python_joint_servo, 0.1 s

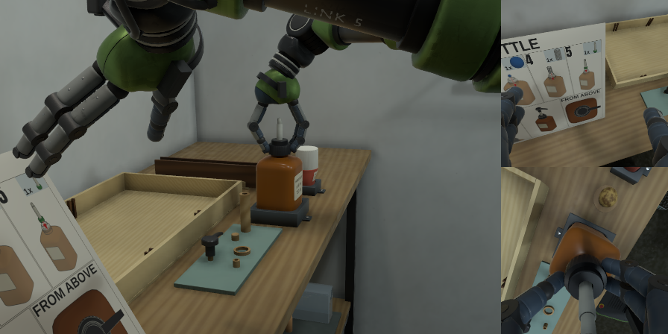R joints 34 17 72 36 -70 113, 544 -459 937, -2 0 -100, -90 -44 1, 37, tips 0 -28 145, 12 27 146, -12 27 147. L joints 6 4 103 52 -91 54, 593 143 1076, 62 -23 -75, -38 -93 -3, 126, tips 0 75 145, 12 -74 147, -12 -74 147. Torso joints 816. Base. Camera 314 615 1188, 25 -93 -26, -97 -26 -3
right.servo_j([0.590, 0.288, 1.255, 0.624, -1.230, 1.980])
right.gripper.move(0.037)
right.move_thumb(0.000, -0.028, 0.145)
right.move_index(0.012, 0.027, 0.146)
right.move_middle(-0.012, 0.027, 0.147)
left.servo_j([0.101, 0.061, 1.792, 0.914, -1.584, 0.944])
left.gripper.move(0.126)
left.move_thumb(0.000, 0.075, 0.145)
left.move_index(0.012, -0.074, 0.147)
left.move_middle(-0.012, -0.074, 0.147)
torso.move(0.816)
base.move(0.000, 0.000, 0.000)

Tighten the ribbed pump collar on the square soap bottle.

right.servo_j([0.525, 0.199, 1.372, 0.300, -0.928, 2.663])
right.gripper.move(0.022)
right.move_thumb(0.000, -0.022, 0.144)
right.move_index(0.012, 0.023, 0.145)
right.move_middle(-0.012, 0.021, 0.146)
